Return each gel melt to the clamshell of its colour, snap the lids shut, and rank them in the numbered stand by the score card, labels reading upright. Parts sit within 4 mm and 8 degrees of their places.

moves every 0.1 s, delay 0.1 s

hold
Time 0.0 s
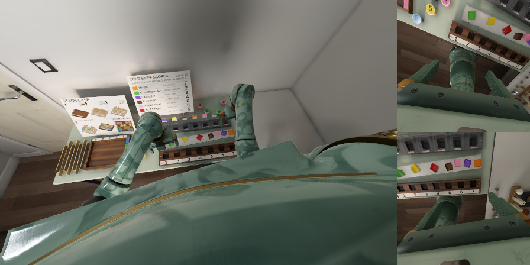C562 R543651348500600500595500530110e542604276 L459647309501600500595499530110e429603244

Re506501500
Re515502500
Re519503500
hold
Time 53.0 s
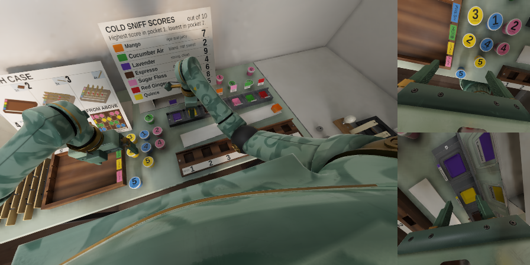C562 R493623346499600501493499600054e539593296 L431606285501600500595499530110e379571238

R559501506499520499500e541506498
R559500507499520499500e540504497
R558500506500519500500e541501497
R558500506500519500500e539500495
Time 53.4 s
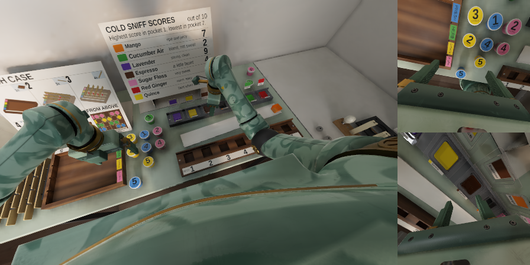C562 R517623350499600500522500598054e557596295 L431606285501600500595499530110e379571238

R558500507500519500500e532500493
R558500507499520499500
R558500506499520499500
R558500506500519499500
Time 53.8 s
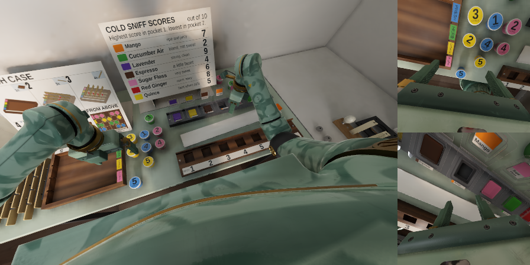C562 R542624353499600500549500587054e571596292 L431606285501600500595499530110e379571238

R557500506500519499500
R557500506500519500500
R557500506500519500500e514496498
R557500506500519499500
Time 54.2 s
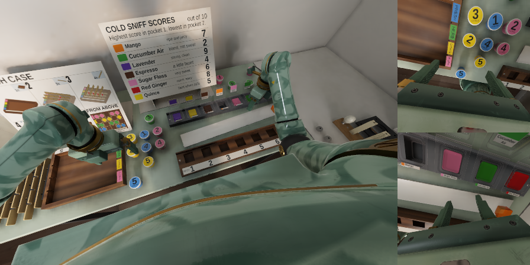C562 R567624356499600500572501570054e578596290 L431606285501600500595499530110e379571238

R556499506500519499500
R552500506500517499500
R541501505500513499500
R527503503500508499500
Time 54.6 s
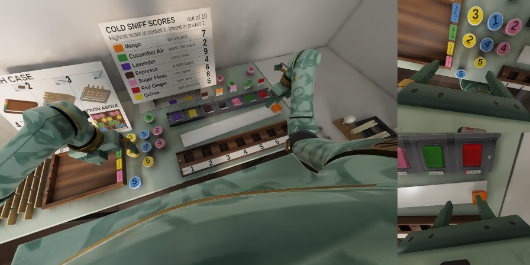C562 R591624359499600500588501548054e582593292 L431606285501600500595499530110e379571238

R515502502
R507502501
R502502500
R500501500
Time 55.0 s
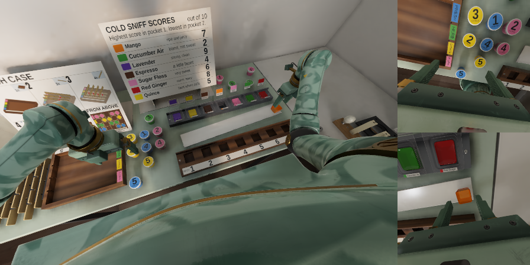C562 R599625360500600500591500541054e582592294 L431606285501600500595499530110e379571238

hold
hold
R500506499e498502498
R500512499e493504498
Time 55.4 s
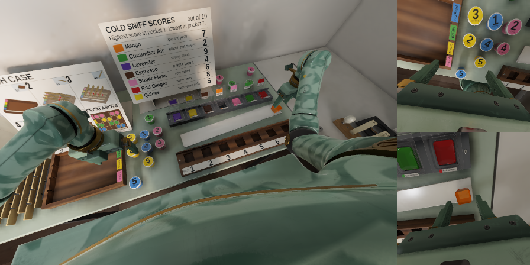C562 R599627360500600500591500542054e581592293 L431606285501600500595499530110e379571238

R499514500e490505499
R499513500501501500500
R500508500
R500503499500500500500
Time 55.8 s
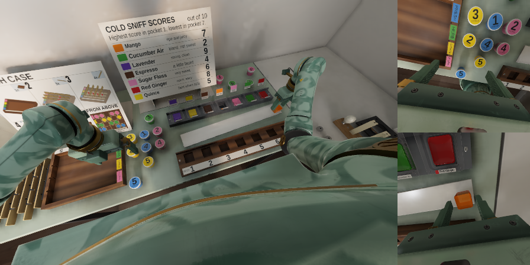C562 R599631360500600500591500541054e578594293 L431606285501600500595499530110e379571238

hold
hold
R500500500500500500479
hold
hold
